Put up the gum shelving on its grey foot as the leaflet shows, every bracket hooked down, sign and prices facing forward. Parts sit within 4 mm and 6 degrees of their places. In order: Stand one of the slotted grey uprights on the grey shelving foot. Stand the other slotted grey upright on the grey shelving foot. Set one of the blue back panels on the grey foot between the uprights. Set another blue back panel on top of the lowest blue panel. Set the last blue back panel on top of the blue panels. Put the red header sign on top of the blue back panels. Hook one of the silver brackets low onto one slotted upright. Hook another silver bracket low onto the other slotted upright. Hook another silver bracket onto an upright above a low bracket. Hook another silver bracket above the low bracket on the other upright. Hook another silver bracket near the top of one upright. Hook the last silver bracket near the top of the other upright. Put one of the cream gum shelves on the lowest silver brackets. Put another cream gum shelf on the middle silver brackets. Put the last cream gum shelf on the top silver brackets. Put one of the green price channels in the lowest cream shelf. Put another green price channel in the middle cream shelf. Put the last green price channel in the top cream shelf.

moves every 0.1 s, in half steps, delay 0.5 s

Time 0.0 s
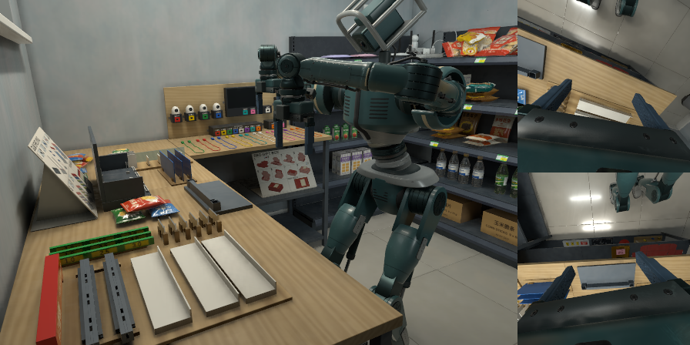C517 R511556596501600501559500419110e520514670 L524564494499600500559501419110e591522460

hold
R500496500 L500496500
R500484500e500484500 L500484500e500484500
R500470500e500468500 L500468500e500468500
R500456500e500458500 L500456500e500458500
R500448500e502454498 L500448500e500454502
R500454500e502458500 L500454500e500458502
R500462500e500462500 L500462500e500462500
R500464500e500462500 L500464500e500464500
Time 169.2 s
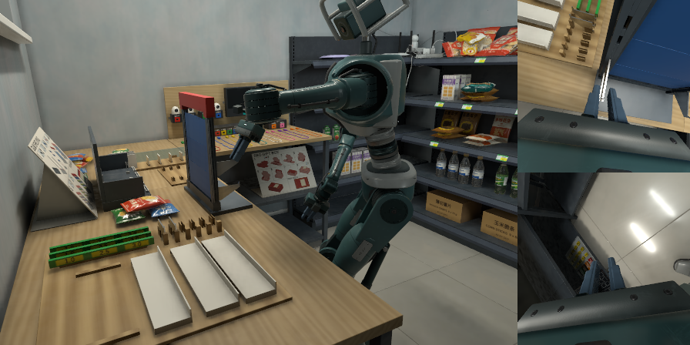C517 R551689659453584527587550495017e608586681 L481580542449582475453498589015e504529481

L462532421504554480500
L451538428505556485500
L443540434505556489500
L438544437506558495500
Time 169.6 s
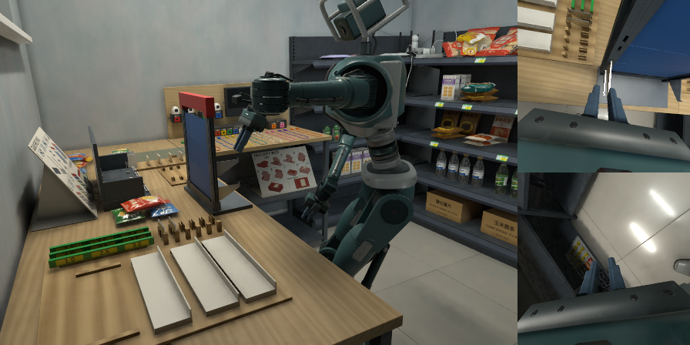C517 R551689659453584527587550495017e608586681 L482574537453587487467497595015e512527469

L435548438506558500500
L433550439508558502500
L431552439508558507500
L433554439510556514500
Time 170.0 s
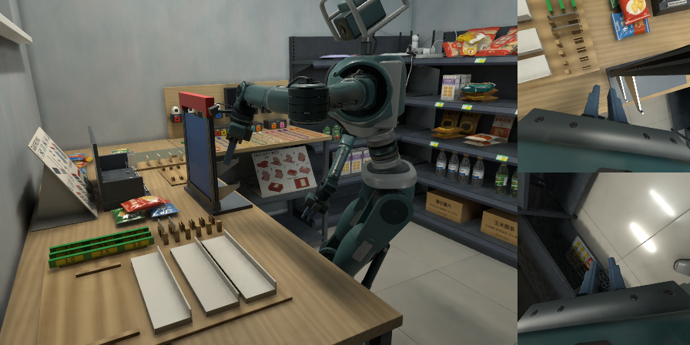C517 R551689659453584527587550495017e608586681 L472581518467594509511494599015e533530450

L437556439511554520500
L441554440509550524500
L447552448509546526500
L457542457507536523500
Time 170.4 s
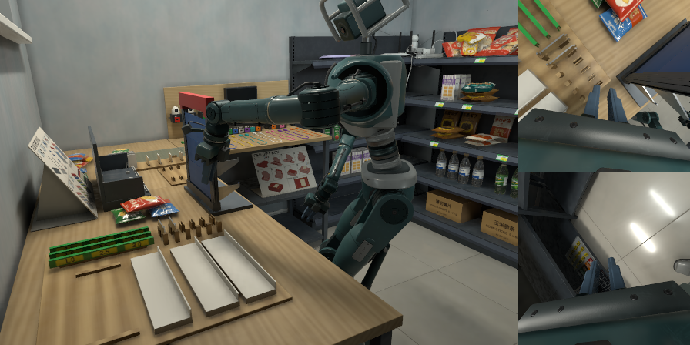C517 R551689659453584527587550495017e608586681 L458592505475593527550488586015e534533450

L470530470504524520500
L486516485503514511500
L495506494
L498500499499500502500
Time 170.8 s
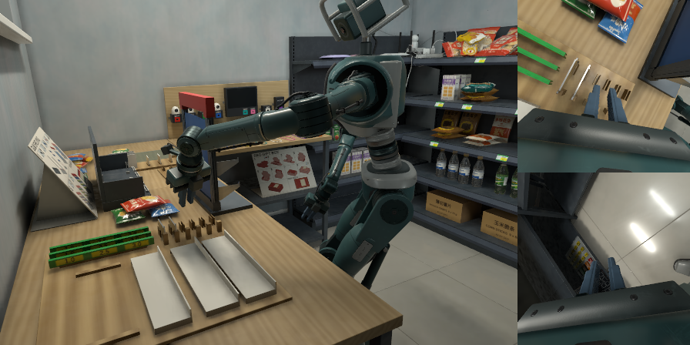C517 R551689659453584527587550495017e608586681 L446602494476587542577491563015e530537452

L500498500
hold
L500502500
L499516502
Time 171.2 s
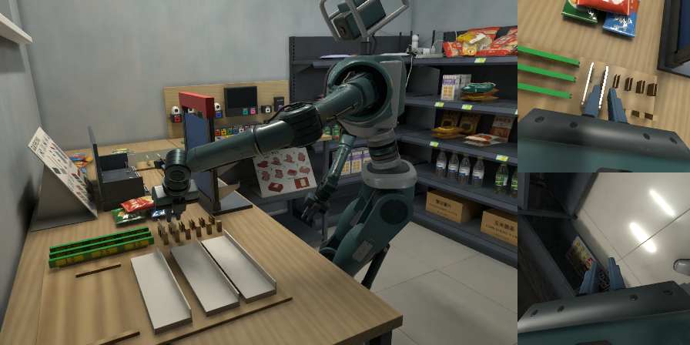C517 R551689659453584527587550495017e608586681 L439609487474582551588499547015e526543457

L501530503503502499500
L501536503
L499532502
L499520502
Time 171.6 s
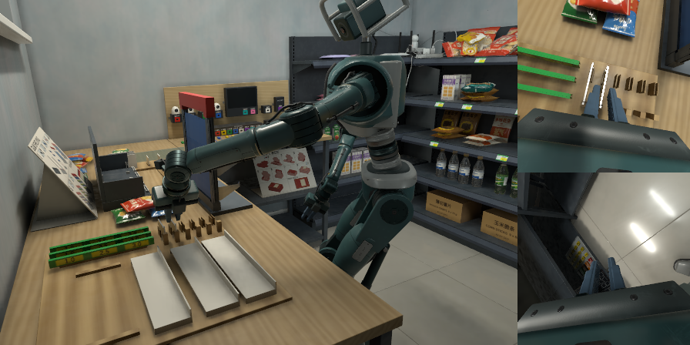C517 R551689659453584527587550495017e608586681 L439609487473582551588500547015e526543456

hold
hold
L500500500500500500485
hold
